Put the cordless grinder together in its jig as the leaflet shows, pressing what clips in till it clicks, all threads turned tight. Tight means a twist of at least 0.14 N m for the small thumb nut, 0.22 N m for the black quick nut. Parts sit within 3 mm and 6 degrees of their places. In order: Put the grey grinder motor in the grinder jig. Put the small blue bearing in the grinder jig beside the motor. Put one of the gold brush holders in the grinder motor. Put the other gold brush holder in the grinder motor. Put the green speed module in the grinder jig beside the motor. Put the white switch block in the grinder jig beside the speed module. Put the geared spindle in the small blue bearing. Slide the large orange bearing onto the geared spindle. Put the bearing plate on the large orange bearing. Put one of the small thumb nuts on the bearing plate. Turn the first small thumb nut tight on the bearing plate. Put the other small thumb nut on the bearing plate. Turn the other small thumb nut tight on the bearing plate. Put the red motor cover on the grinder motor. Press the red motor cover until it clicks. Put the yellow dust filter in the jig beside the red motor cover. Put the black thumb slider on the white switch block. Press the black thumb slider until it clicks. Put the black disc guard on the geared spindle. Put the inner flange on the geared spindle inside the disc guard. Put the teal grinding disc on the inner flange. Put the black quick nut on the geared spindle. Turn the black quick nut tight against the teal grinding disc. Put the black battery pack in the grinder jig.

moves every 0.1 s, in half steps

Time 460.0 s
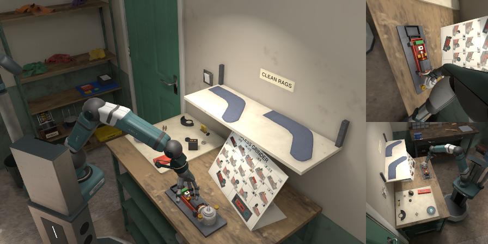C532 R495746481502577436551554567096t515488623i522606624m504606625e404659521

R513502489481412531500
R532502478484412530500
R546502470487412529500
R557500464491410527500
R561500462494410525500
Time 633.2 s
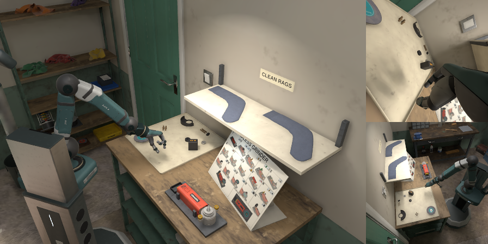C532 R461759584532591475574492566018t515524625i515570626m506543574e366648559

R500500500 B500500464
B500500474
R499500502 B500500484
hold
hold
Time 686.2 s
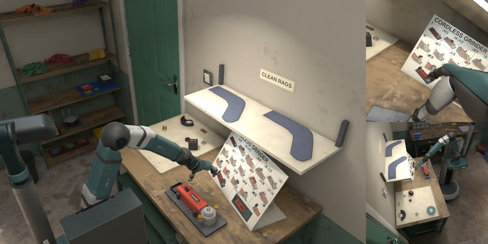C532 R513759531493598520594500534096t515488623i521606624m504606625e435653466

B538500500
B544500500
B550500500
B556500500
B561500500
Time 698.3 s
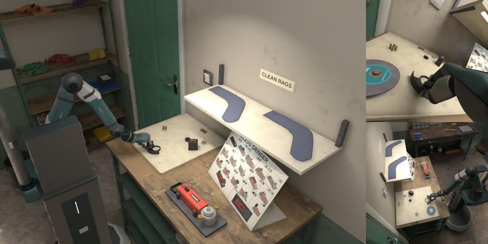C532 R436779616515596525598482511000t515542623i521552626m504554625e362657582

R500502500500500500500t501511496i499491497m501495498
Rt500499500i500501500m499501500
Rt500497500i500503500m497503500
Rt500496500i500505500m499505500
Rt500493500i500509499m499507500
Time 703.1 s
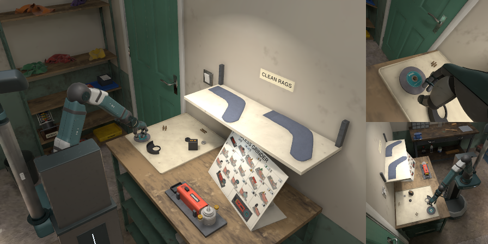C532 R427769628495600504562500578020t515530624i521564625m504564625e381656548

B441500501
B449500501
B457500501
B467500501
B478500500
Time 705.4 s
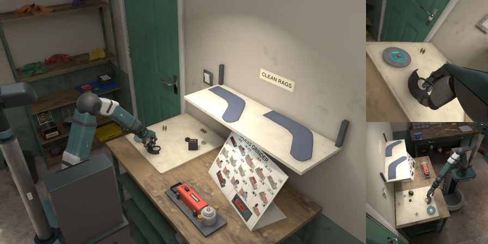C532 R441770608494600505562500579020t515530624i521564625m504564625e396656527

hold
hold
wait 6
R500504500
R501512498499502502500
R501524498
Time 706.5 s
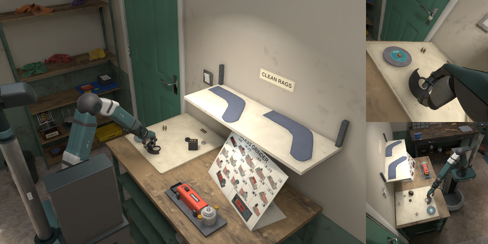C532 R441771608493600505562500578020t515530624i521564625m504564625e396657528

R501532498501504503500
R499534497
R501530498
R500522500
R500512500
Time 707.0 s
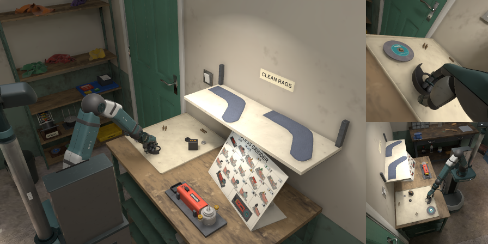C532 R441779608492600506564501577020t515530624i521564625m504564625e399659532

hold
hold
Rt500504500i500496500m500495500
hold
Ri500496500m500495500
Rt500503500i500496500m500495500
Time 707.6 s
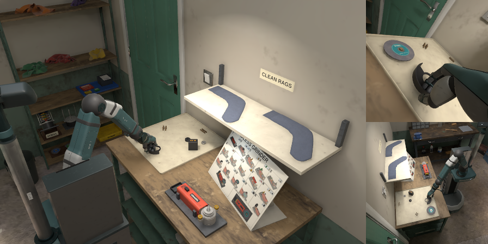C532 R441779608492600506564501577012t515533624i521561625m504560625e399660532

Ri500496500m500495500
Rt500503500i500495500m500495500
Rt500503501i500495500m501500500
Rt500503501i500495500m500501500
Rt500504500i500495500
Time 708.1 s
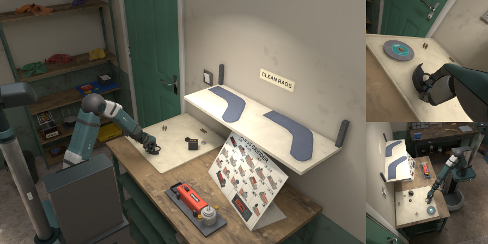C532 R441779608492600506563501577004t515537625i521554626m504556625e399660532

Rt500506500
Rt500509497i500494498m500497499
Rt503526488i499483491m501491495
Rt506539476i497473484m501486492
R500494500t507542472i499470481m501485492
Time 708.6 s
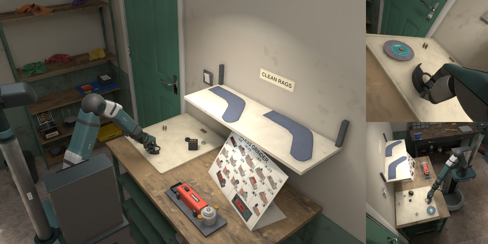C532 R441779608492600506564501577000t514541624i517552625m505554624e399660532

R502484501
R508464498500502500500i498470481
R521450492500504500500t507540474
R547450480500510500500
R573458469500516500500
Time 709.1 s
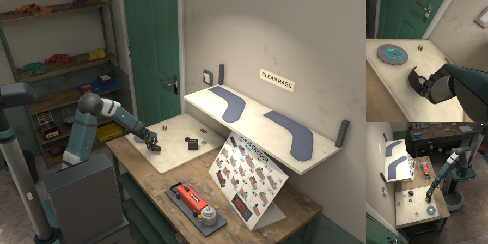C532 R444772607492600506565501576000t515543623i521552625m506555625e398657527

R590468463500520500500
R598472459501520498500m499484491
R601476456499520497500
R601476456498520499500
R603478457498520499500
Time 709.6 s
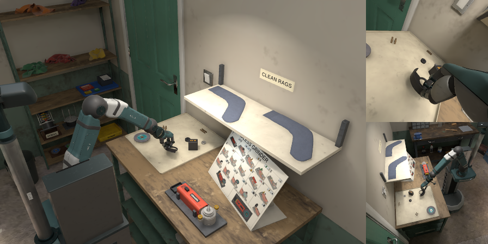C532 R469764596494600506578501562000t515543623i521553625m502554625e404657523

R601478456501518498500
R601476456501518498500
R600476455501518498500
R593480458498516499500
R580482464499512497500
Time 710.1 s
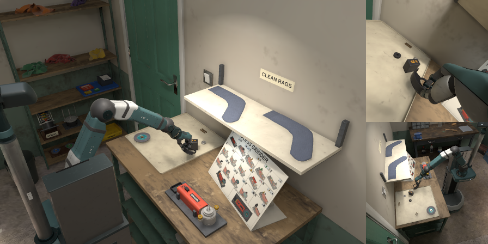C532 R494758586495600507587501549000t515543623i521553625m502554625e412660520

R555486475501508498500
R530490485501504498500t508539475i497468480m503485491
R513496494
hold
hold
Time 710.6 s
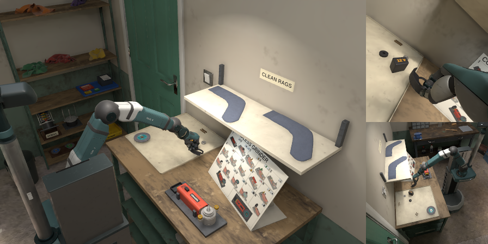C532 R502757582496600507589501546000t516543623i521553625m509554625e416661520

hold
B501500500
B508500500
Rm496484491 B520500500
B535500500
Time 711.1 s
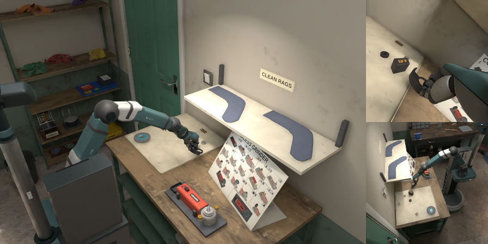C532 R501757583496600507589500546000t516543623i521553625m509554625e414661523

B548500500
B558500500
Rt508538476m501485491 B563500501
B565500501
B562500501
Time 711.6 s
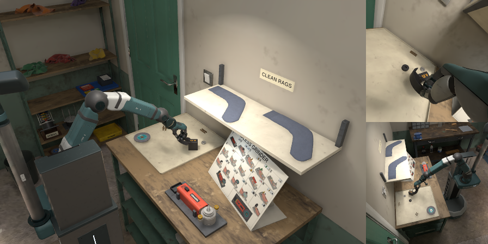C532 R483757609496600507589500546000t516543623i521553625m508554625e397661546

Rm497484490 B555500500
B545500500
B532500500
B518500500
Rm501485491 B505500497
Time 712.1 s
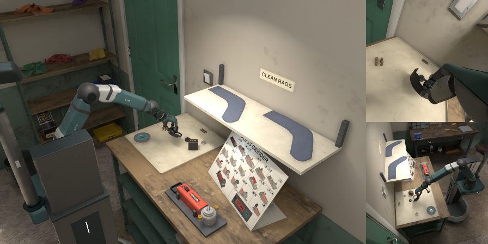C532 R471757626496600507589500546000t515543623i521553625m504554625e385661563

B500500489
B499500476
R500498500 B500500464
Rm499484490 B500500453
B500500444
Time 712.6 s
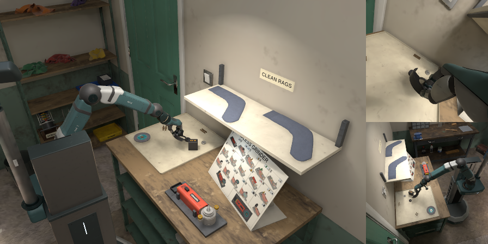C532 R479757616497600507592500539000t516543623i521553625m506554625e389661560

R501498498 B500500434
R500498500500502500500 B500500428
R499498497i497467479m502485491 B500500422
B500500419
B500500416
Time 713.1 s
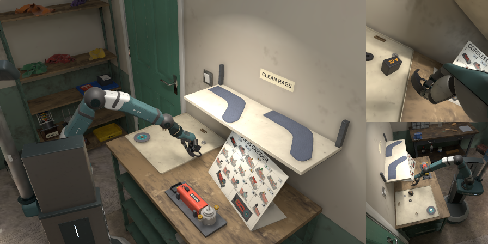C532 R499757578498600508599501512000t516543623i521553626m501553624e397661549

Rm504488493 B500500417
B500500417
B500500421
Rt506537477m502486492 B500500426
B500500434
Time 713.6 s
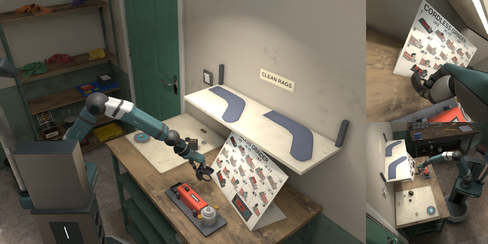C532 R508757535501600508599501483000t517543623i521553626m505553625e402661536

B500500443
Rm497485490 B500500452
R501498503 B500500463
B500500474
B500500487
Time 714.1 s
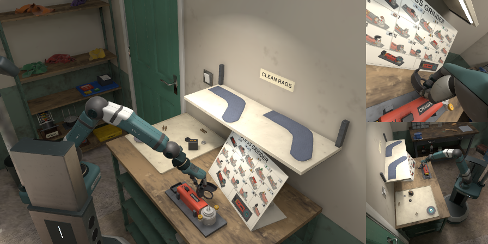C532 R508757510502600508595501468000t517543623i521553626m506553624e403661528

R499498502
hold
hold
hold
R500498500500500500500
R500492500
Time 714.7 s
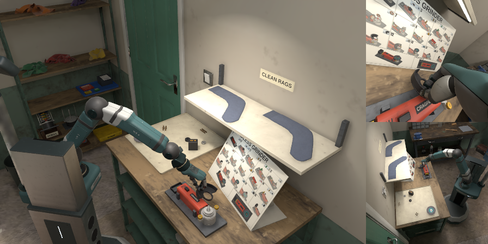C532 R508757509502600508595501467000t517543623i521553626m506553624e403661528

R499484497499500497500
R497468486498502492500
R495458474497504486500
R492462455495506478500
R489474442490508470500
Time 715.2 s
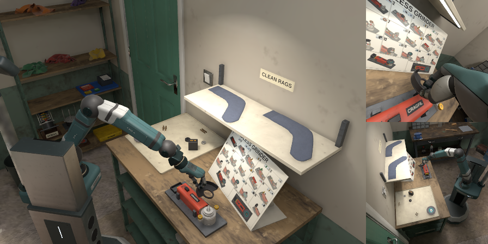C532 R508750504511599505593492465000t517543623i521553626m506553624e399658528

R487486433489510468500
R487494436488510469500
R491512450491508476500
R493530465493506484500
R497542482496502491500
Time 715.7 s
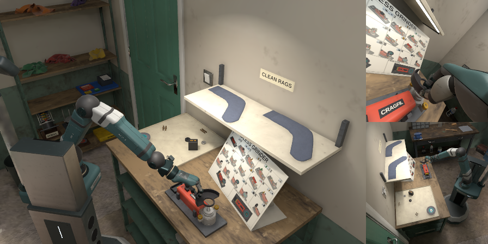C532 R506751491533594495586468460000t517543623i521553626m506553624e396658525

R498542492
R498532499
R500518500500500500500
R500508500
hold
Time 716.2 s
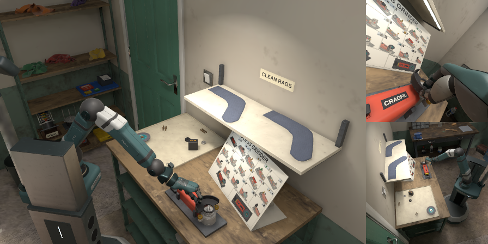C532 R506758490534594494585466460000t517543623i521553626m506553624e400660523

hold
hold
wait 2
R500496500
Rt505537478i496466478m499485491
hold
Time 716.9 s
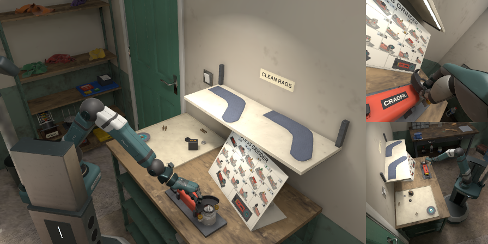C532 R506758489534594494585466460000t517542623i521553626m505553624e400660523

hold
Rm500486492
hold
hold
Rm497483489
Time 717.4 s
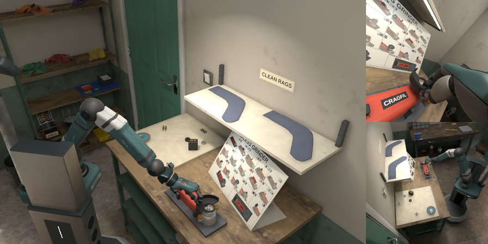C532 R506758489534594494585466460000t517542623i522552625m509553625e400660523

hold
hold
Rt506537478m499484490
hold
Rm500485491
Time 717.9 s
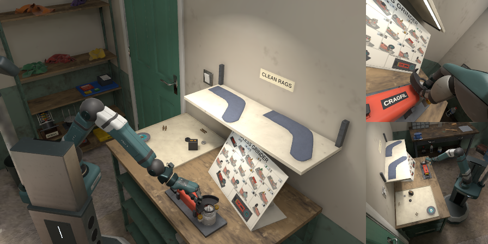C532 R506758489534594494585466460000t516542623i521552625m504553625e400660523

hold
Rm501486492
R498500499501502498500
R499502497502502497500
R499504497502504497500
R499502497503504495500
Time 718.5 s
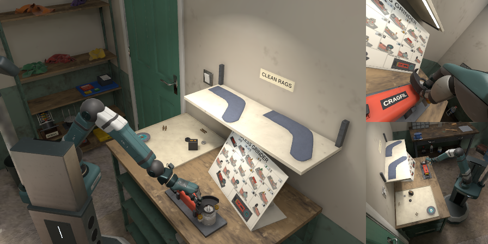C532 R506758489535593495584466459000t516542623i521552625m504554625e400660523

R498502499
R498502499501502498500
R498504499
R500504500
R499506502
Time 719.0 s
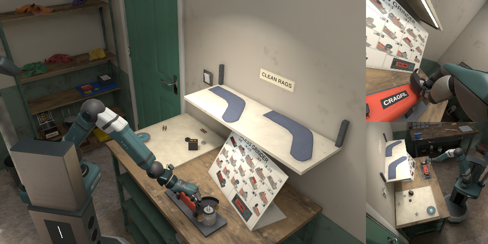C532 R506760489537593496583465457000t516542623i521552625m504554625e401661522

R499506502
hold
R500502500
hold
hold
hold
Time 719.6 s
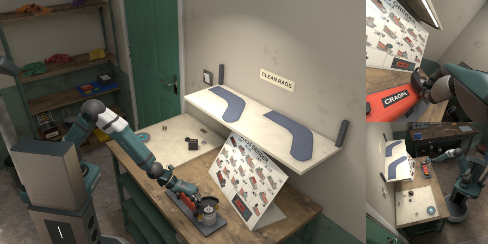C532 R506760489537593496583465457000t516542623i521552625m504553625e401661522

hold
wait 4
R497500501
hold
R497502501
R499502502500500500500
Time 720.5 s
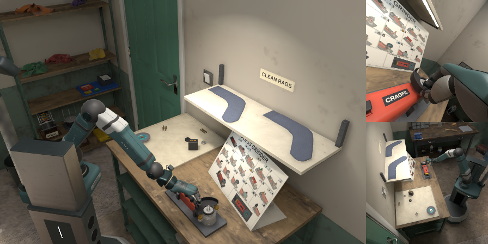C532 R505761489537593496583465457000t516542623i521552625m504553625e401661522

R500500500501500503500
R502498501502500504500
R503496499502500504500
R500496500501500505500t507536479m502486491
R501496498501500505500
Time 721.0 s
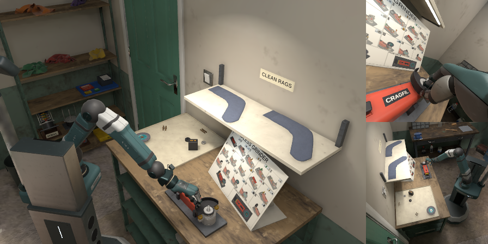C532 R506761489533594497584469457000t516542623i521552625m502553625e401661522

R503496499501500505500
R501496498502500504500i496467478m504488493
R501496498502500504500
R501496498501500503500
R501496498501500503500t506537479m503486492
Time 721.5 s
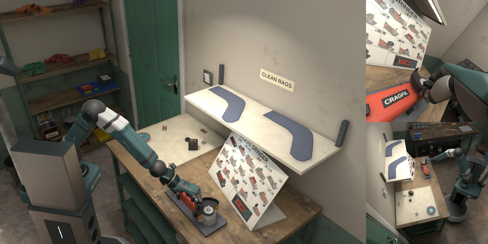C532 R506760489529596498586473456000t516542624i521552625m503554625e401661522

hold
hold
hold
hold
R498500499499500497500
R498500499498500496500
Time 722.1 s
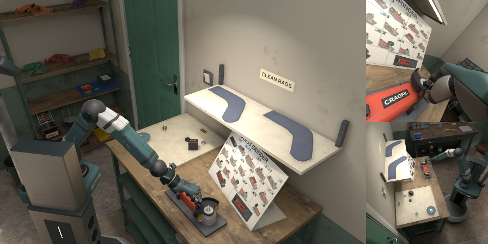C532 R506760489528596499586474456000t516541624i521552625m501553625e401661522

R498502499498500496500
hold
R498500499499500497500t505537478i496467477
R499500497t504529485i497474484m503489493
Rt501510496i499490496m501496498
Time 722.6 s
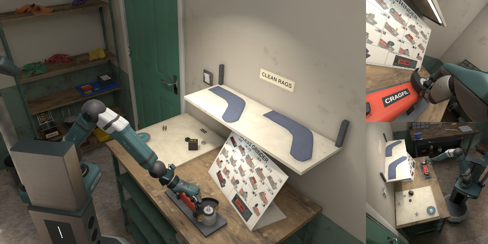C532 R506761489531595498585471457000t515541624i521552625m501553625e402661522

Rt500499500i500501500m500501500
R500498500t500497500i500504500m500503500
Rt500496500i500505500m499505500
Rt500495500i500507500m500505500
Rt500495500m502504500
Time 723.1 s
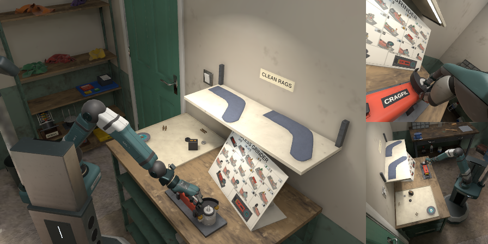C532 R506761489531595497585471457005t515537624i521556625m500557625e402661522

Rt500498500i500503500
Rm502500500
R500496500m502500500
R500492500
R500482500
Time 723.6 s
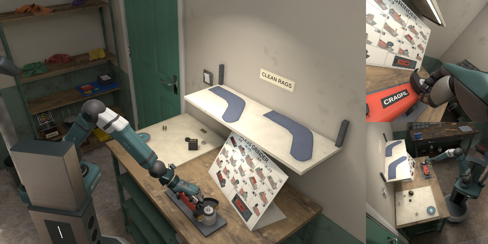C532 R506760488531595497585471457011t515534624i521560625m504560625e401661522

R498476499
R498478499
R500486500
hold
hold
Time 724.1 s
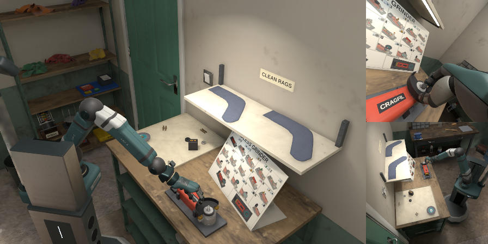C532 R506756488531595497585471457011t515534624i521560625m504560625e399660523

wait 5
R500498500
R500494500
R500486500
R498482499
R500484500
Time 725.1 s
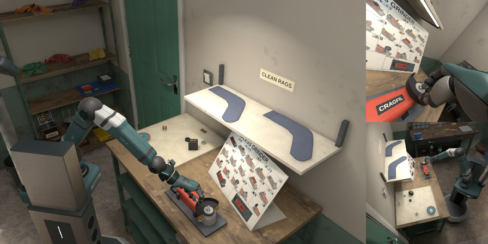C532 R506754488531595497585471457011t515534624i521560625m504560625e398659523

R500490500
hold
R500498500
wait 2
Rt500499501i500502501m500499500
Rt500489503i499513503m500494496
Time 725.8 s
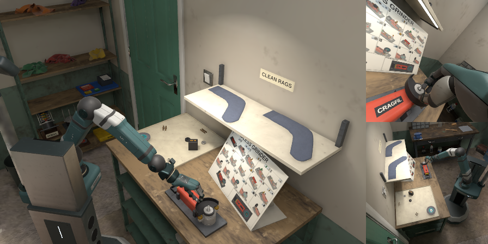C532 R506752488531595497585471457013t515533624i521561626m504560625e398658523

Rt500473503i497529503m501482476
Rt500462499i496539498m502483459
Rt500465496i495532495m502493459
Rm501500475
hold
